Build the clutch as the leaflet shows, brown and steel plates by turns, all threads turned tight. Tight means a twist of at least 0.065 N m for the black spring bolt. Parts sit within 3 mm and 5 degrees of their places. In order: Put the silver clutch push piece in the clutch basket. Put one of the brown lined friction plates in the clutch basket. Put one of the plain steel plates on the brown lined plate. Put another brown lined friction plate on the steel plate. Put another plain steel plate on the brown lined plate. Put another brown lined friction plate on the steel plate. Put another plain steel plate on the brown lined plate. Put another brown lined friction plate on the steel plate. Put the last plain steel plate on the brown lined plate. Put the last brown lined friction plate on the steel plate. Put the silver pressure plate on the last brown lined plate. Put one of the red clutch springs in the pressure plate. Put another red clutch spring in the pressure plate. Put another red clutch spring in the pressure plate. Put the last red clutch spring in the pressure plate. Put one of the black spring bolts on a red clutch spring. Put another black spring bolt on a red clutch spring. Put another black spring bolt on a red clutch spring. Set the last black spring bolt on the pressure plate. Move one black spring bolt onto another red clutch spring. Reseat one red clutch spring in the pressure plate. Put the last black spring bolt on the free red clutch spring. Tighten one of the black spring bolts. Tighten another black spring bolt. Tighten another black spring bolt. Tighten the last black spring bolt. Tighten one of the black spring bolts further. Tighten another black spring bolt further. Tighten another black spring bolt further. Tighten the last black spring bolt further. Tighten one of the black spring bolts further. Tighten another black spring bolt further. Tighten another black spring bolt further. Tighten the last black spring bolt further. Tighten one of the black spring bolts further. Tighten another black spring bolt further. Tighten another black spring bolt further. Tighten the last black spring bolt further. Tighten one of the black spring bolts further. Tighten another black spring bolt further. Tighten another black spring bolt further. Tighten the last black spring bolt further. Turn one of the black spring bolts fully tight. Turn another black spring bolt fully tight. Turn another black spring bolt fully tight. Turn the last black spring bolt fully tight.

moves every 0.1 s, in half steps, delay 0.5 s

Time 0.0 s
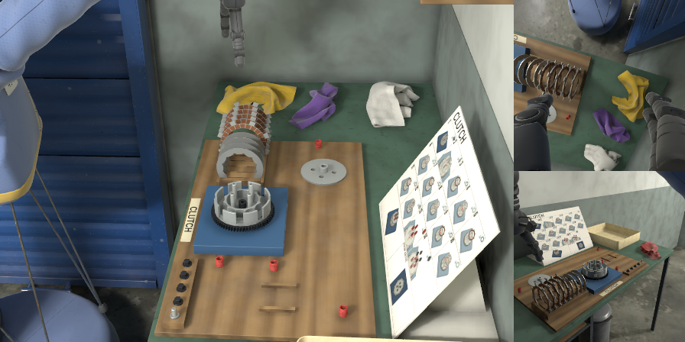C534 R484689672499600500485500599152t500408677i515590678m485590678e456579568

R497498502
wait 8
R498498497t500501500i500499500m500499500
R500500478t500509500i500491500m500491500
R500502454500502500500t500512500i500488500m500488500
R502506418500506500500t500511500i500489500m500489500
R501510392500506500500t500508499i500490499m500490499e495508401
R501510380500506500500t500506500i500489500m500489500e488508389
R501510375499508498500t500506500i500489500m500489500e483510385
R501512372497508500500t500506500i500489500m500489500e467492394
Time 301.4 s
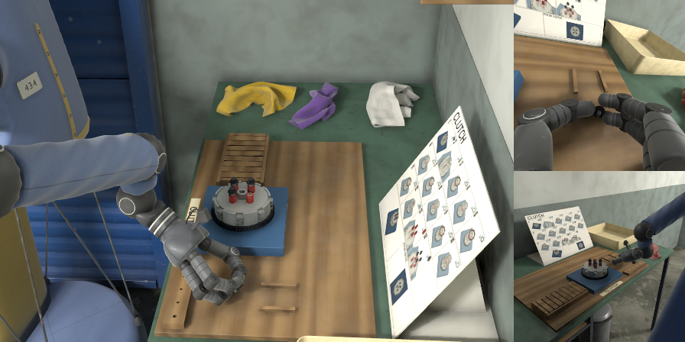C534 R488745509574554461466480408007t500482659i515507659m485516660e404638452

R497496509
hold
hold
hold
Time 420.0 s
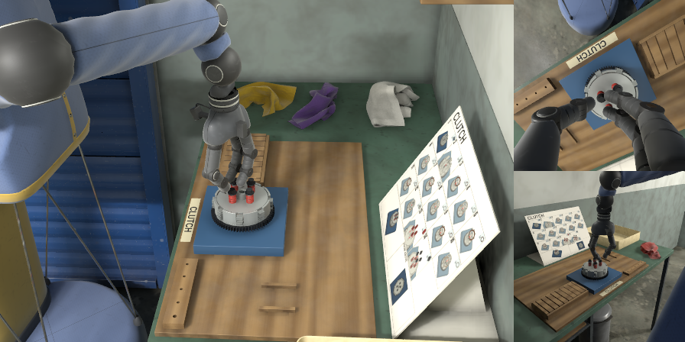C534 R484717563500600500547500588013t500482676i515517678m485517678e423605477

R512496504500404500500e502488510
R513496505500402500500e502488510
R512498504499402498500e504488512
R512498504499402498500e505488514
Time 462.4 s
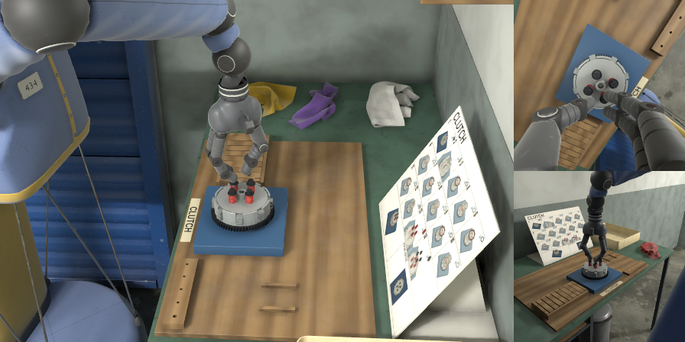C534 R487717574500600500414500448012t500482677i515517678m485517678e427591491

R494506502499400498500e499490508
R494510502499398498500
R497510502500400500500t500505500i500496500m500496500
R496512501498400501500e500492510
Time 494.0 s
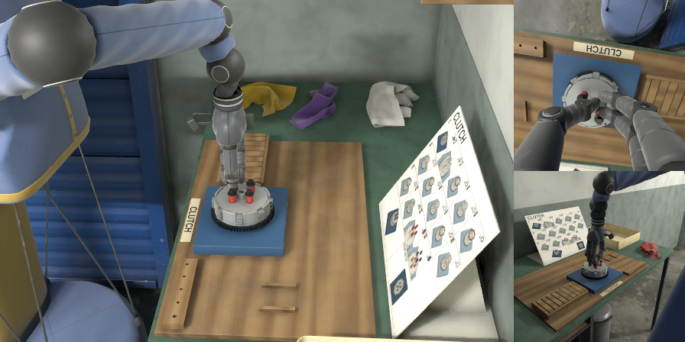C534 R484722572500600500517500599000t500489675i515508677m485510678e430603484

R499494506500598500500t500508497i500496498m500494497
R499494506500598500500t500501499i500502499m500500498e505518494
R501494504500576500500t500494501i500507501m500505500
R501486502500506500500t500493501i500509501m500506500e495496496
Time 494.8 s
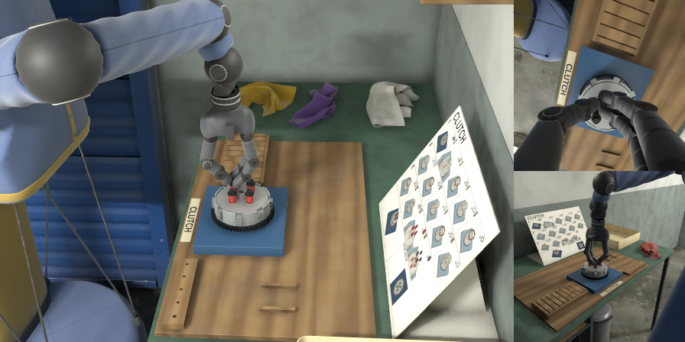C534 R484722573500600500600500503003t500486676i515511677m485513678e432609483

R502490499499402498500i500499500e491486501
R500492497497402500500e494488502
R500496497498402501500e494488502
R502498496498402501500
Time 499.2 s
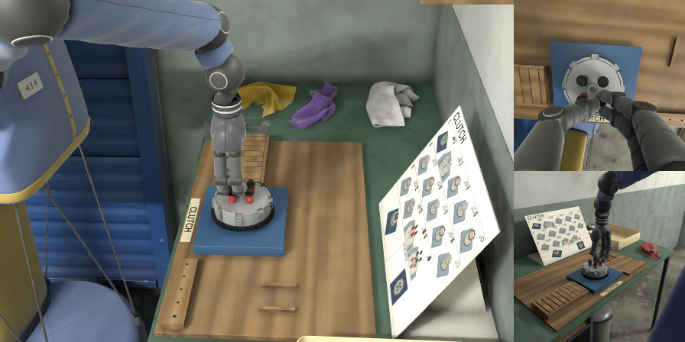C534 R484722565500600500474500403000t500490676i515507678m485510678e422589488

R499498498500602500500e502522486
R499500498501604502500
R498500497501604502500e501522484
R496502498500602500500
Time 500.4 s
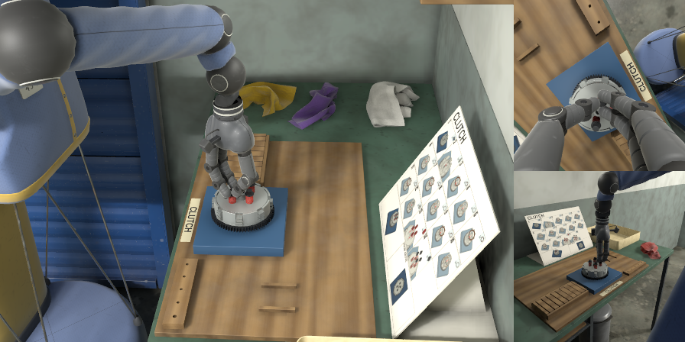C534 R485722563500600500437500578000t500490676i515506678m485510678e423601480

R495502503500598500500
R496502505500596500500e504516492
R496502505500598500500
R496502505500598500500e504516495
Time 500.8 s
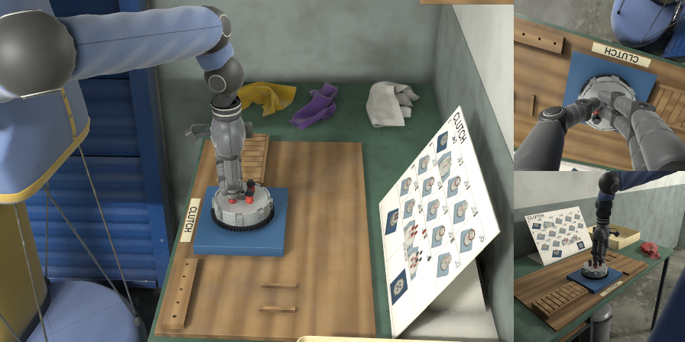C534 R484722563500600500505500600000t500490676i515506678m485510678e424604478

R498502504500600500500
R499502506500600500500e505514497
R499502506500598500500
R499498506500578500500t500508496i500496497m500493497e503508498
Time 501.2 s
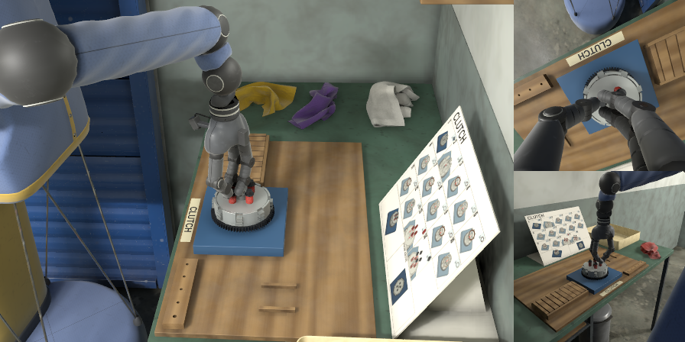C534 R483723563500600500568500573000t500490676i515506678m485510678e424607477

R500494503500540500500t500502499i500502499m500498499e497492502
R500488500500494500500t500495501i500510501m500504500e488464511
R500484500500454500500t500492501i500513502m500506500e486460512
R500480500500430500500t500492501i500513503m500507500e489470508
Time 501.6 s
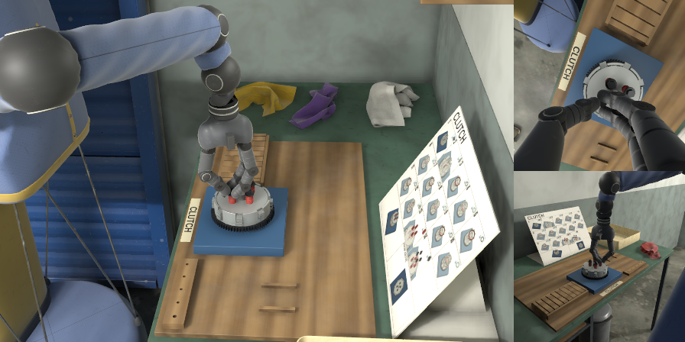C534 R483723564500600500599500512000t500490676i515505677m485510678e425609477

R500482500499416498500t500495500i500507501m500504500e490482502
R500482497499406498500t500499500i500502500e490484502
R500486500498400501500e491482504
R500490500498400501500e493486505
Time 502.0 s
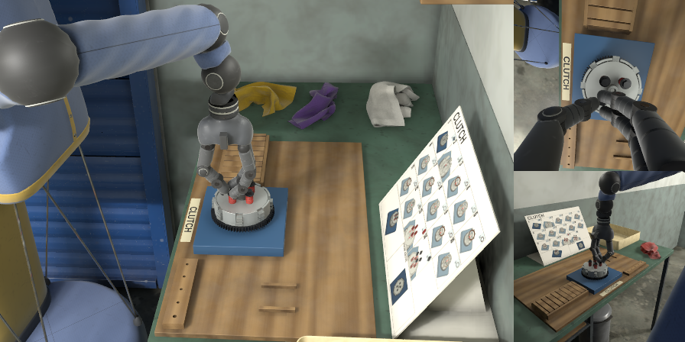C534 R483721564500600500600500508003t500486676i515511677m485513678e423603478

R503494500499402498500e495490503
R503498500499400498500
R503502500498400501500e499490506
R503504500498402501500
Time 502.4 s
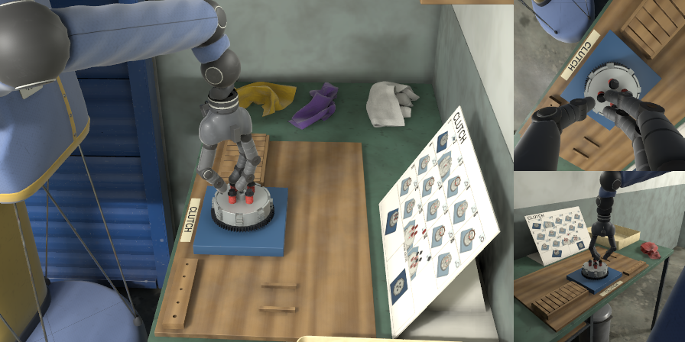C534 R483718563500600500574500567013t500482677i515517678m485517678e421599480

R502508503500402500500
R501512504500404500500t500502500i500498500m500498500
R502514503499402498500t500505500i500495500m500495500
R503512505499404498500
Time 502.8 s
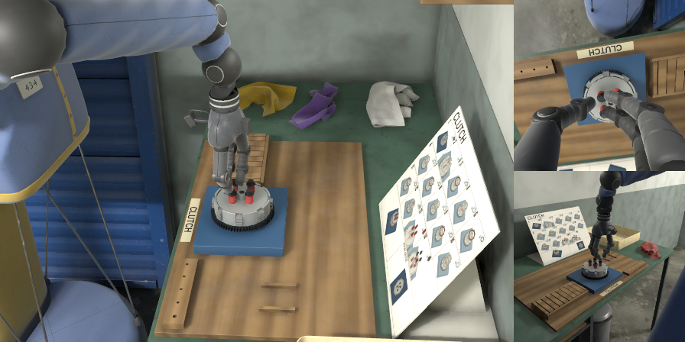C534 R484718563500600500512500599012t500482677i515517678m485517678e421596481

R501506504499432498500t500505500i500495500m500495500
R498502504500470500500t500505500i500495500m500495500
Rt500505500i500495500m500495500
Rt500501500i500499500m500499500
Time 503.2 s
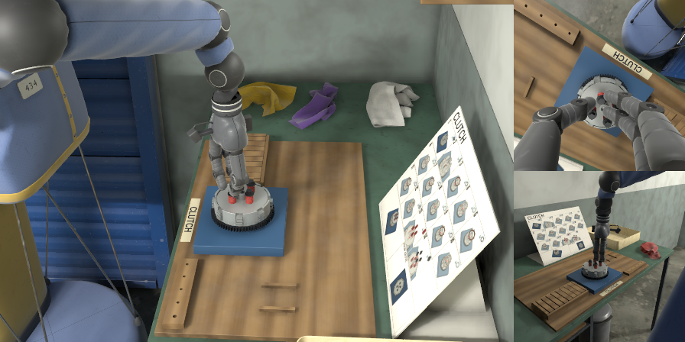C534 R485721563500600501445499584009t500484677i515515678m485515678e422596482

Rt500504497i500498498m500497498
R498502501t500508496i500495497m500494497
R497506502497502500500
R497506502498524501500m500494497
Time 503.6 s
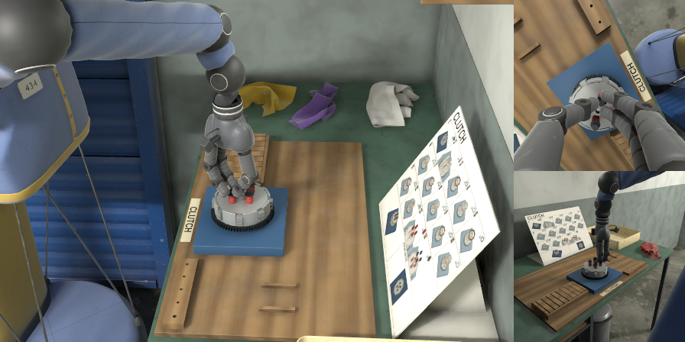C534 R485722563500600501423499563000t500489677i515510678m485511679e422596482

R497504502500550500500t500508496i500495498m500493497
R496504501500568500500t500509496i500495498m500493497e502518489
R494504502500572500500t500510496i500495498m500492497
R495504503500552500500
R496504505500524500500
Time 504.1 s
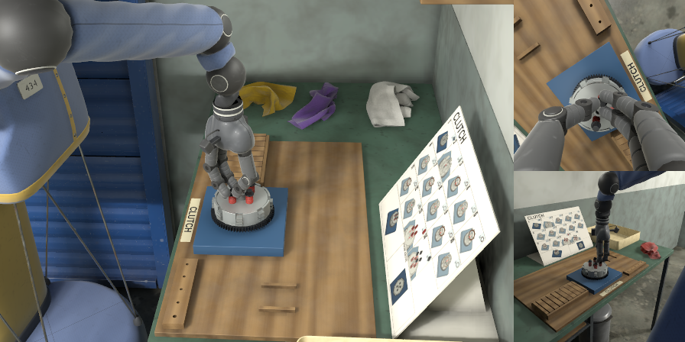C534 R485723563500600500424500565000t500490676i515508677m485510678e423597483

R498504504
hold
hold
R496504505498516501500e506504501
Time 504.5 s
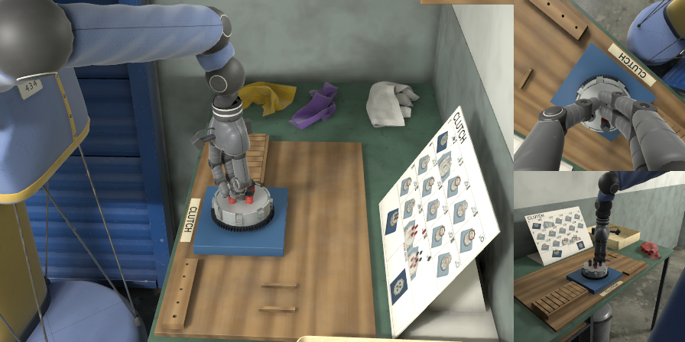C534 R484723563500600500460500592000t500490676i515505676m485511677e423599481

R496508505498534501500
R496508505500532500500
hold
hold
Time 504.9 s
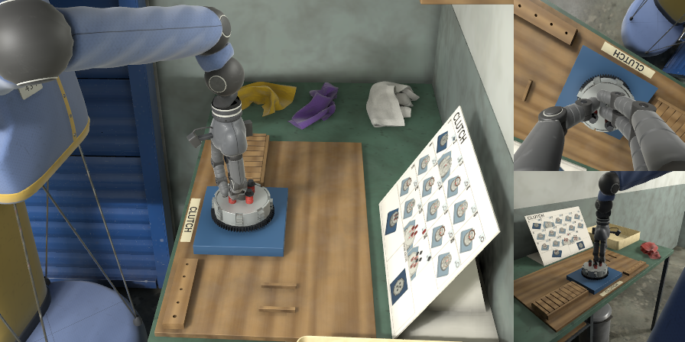C534 R484723563500600500465500593000t500490676i515505676m485511677e423600480

R497508507498520501500
R496510508498536501500e509508503
R497510507498530501500
hold
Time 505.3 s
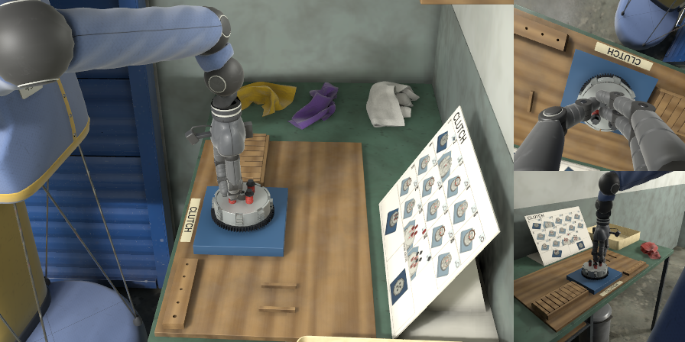C534 R484723563500600501481500598000t500489676i515503675m485510677e423600480

hold
R496510505501520502500
R495512506501536502500
R496512505498530501500
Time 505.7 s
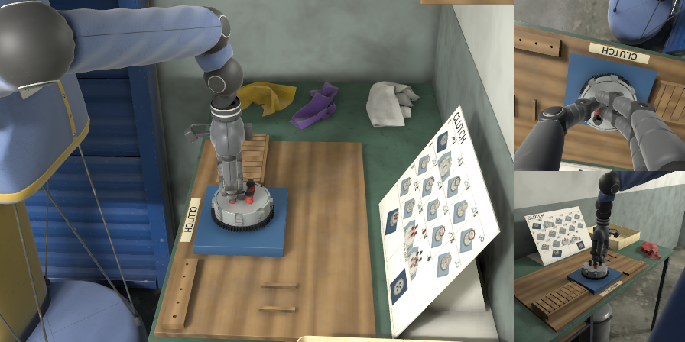C534 R484723563500600500498500600000t500489676i515502674m485510676e423600480

hold
hold
hold
R498500504t500509496i500503501m500495499
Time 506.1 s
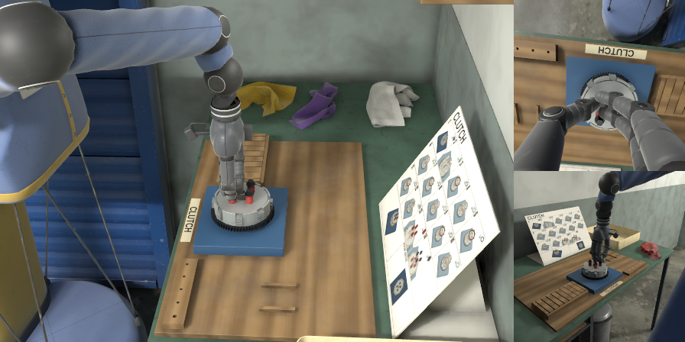C534 R484723563500600501511499599000t500489676i515501674m485509676e423602479

R497488502501494502500t500503498i500508503m500500501
R500480503501462502500t500495500i500513504m500505501e490484502
R501474504500426500500t500492501i500514504m500507501e490474510
R502472506498406501500t500491501i500514503e492474510
R501478504498400501500t500495500i500507501e494480509
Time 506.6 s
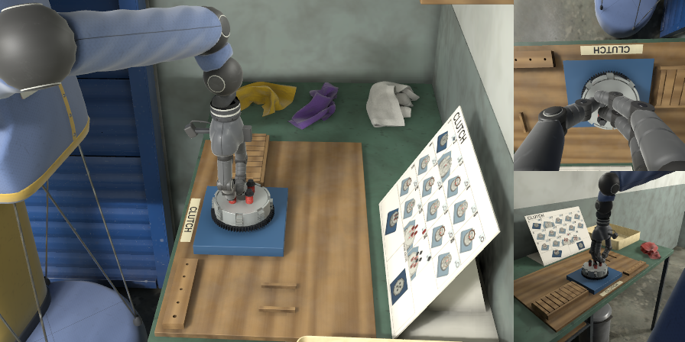C534 R484723563500600500516500599000t500489676i515501674m485509676e424602480

R502484503498400501500t500499500i500502500e494480509
R502488503500398500500e494482509
R502492506500398500500e496484508
R504496509499396498500e501484512
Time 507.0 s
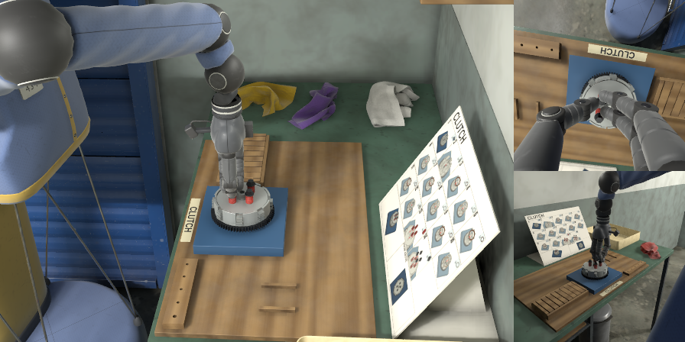C534 R484720563500600500481500598006t500485676i515513678m485514678e422597481

R508496514499396498500e504484517
R513496518499396498500e510488522
R518498522498398501500e514486527
R521498527500398500500e516484530
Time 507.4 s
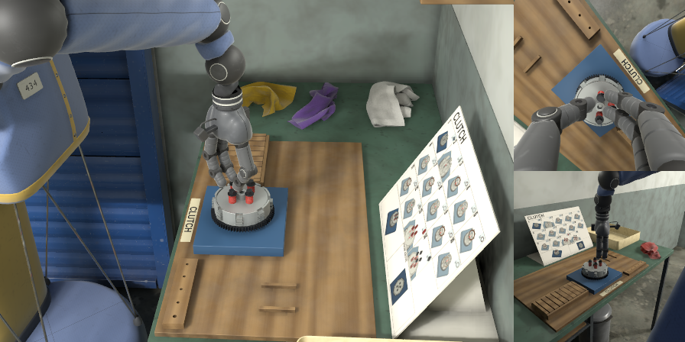C534 R485717563499600500421500561012t500482676i515517678m485517678e421592484

R522496528500396500500e517484532
R521496527499398498500e516486530
R519498523499398498500e513486530
R516498523500398500500e509484528
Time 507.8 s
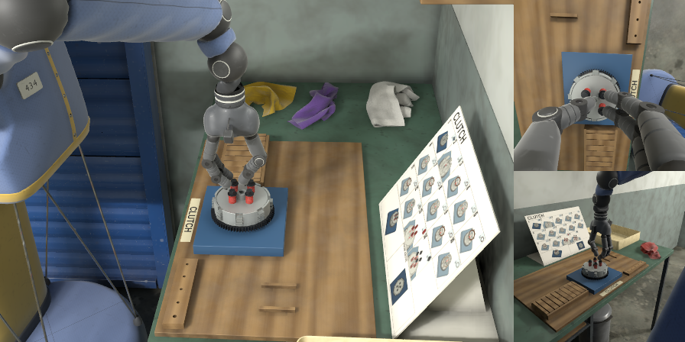C534 R487717566500600499400500492012t500482676i515517678m485517678e423588489

R510498518500398500500e504484524
R502502510500398500500e501484519
R496506505499398498500e499486513
R495514503499396498500
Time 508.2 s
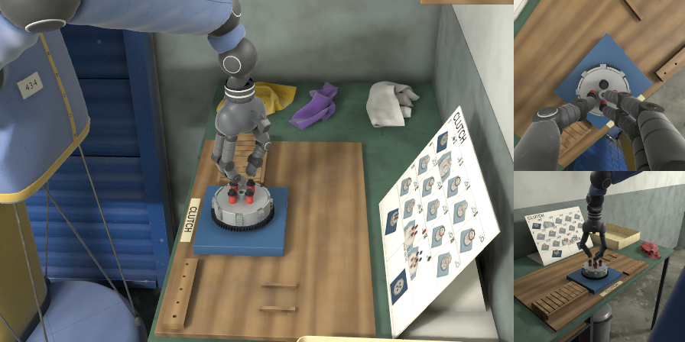C534 R492717571500600499432500427012t500482676i515517678m485517678e426584497

R494518502500396500500t500505500i500495500m500494500e501492512
R496516501500396500500e500490514
R497512500500400500500t500505500i500495500m500494500e500488514
R497506500500430500500t500505500i500495500m500494499
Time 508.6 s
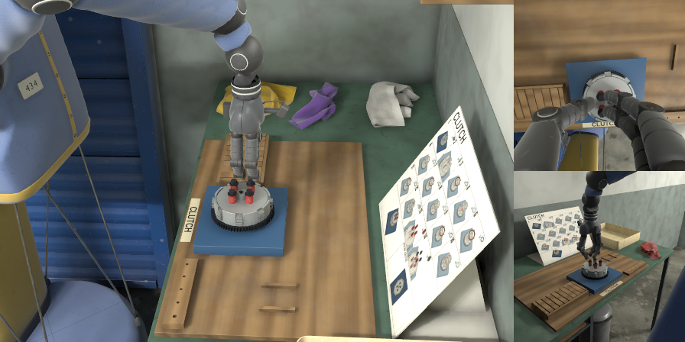C534 R494717573500600500499500400012t500482676i515517678m485517678e426580502

R498502501500470500500t500505500i500495500
Rt500501500i500498500m500498499
Rt500503498i500497498m500496498
R498500504500504500500t500508496i500494497m500493497
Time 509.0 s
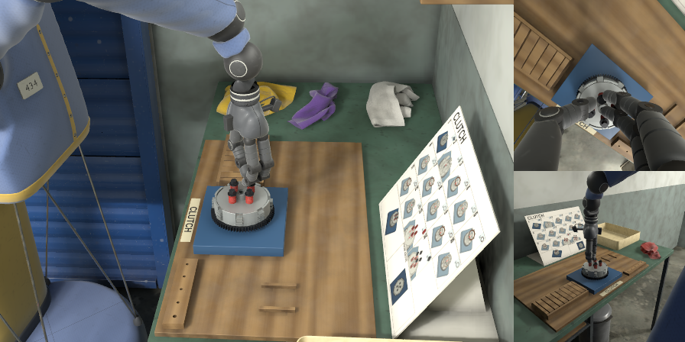C534 R493721573500600500567500426004t500486677i515513678m485512679e426577505

R498500504500534500500t500511495i500491496m500490496
R499500506500572500500t500511495
R501500504500596500500t500508497i500493497m500491497e511528480
R501500504500604500500t500504498i500496498m500494498
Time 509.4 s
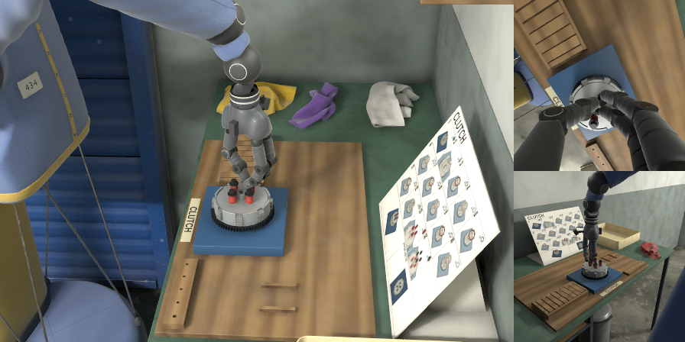C534 R493722573500600501582500442000t500488677i515511679m485511679e426576506

R502500503500604500500t500503499e511528480
R502500503502604499500
R501498502502602499500e508528480
R501498502502602499500
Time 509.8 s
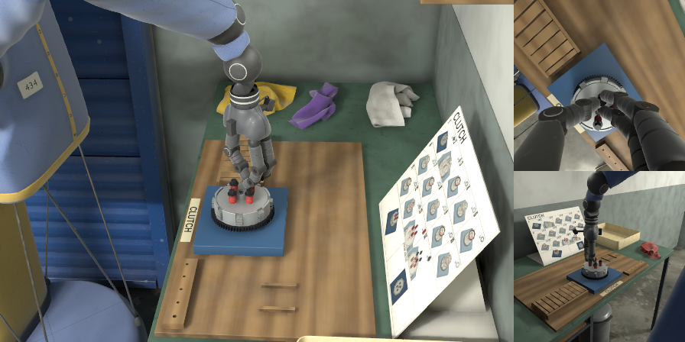C534 R493722573500600500558500419000t500490676i515511678m485511679e428579504

R500498500500604500500e510526483
R500498500501602502500
R500498500501604502500e509526484
R499500498500602500500t500505498
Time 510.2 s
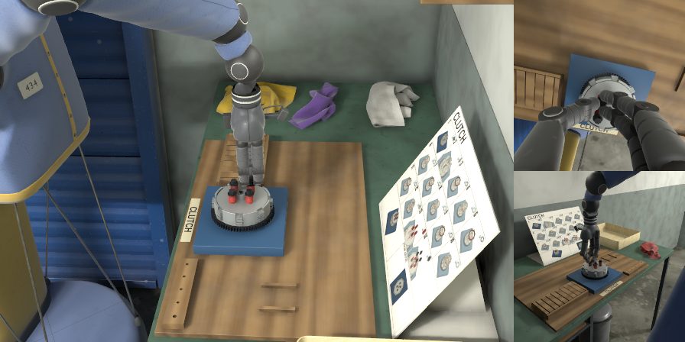C534 R494722574501600500489500401000t500490676i515510678m485510679e429585500

R497500500500602500500
R497502500500602500500t500506497i500496498m500493497e507530483
R497502500501602502500
R497504500501602502500t500508497i500495499m500493497e507528485
